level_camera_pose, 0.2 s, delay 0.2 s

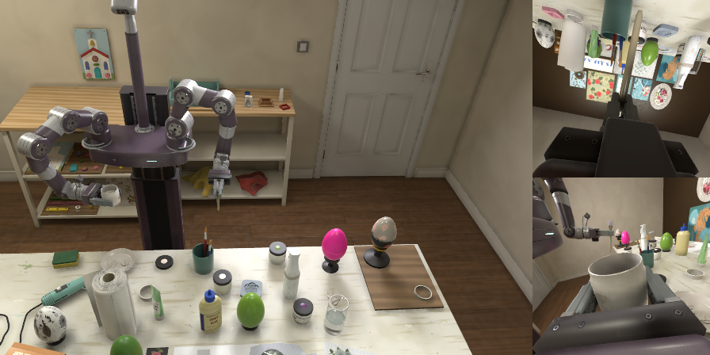R -593 1210 1451, 99 3 -14, -14 -1 -99, 73. L -149 1162 1436, -1 20 -98, 100 -1 -1, 11. Base. Camera 1407, 3 59 80, 100 -5 0
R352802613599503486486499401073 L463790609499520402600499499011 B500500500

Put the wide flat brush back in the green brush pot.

R352802613599503486486499401063 L463790609499520402600499499000 B528407516
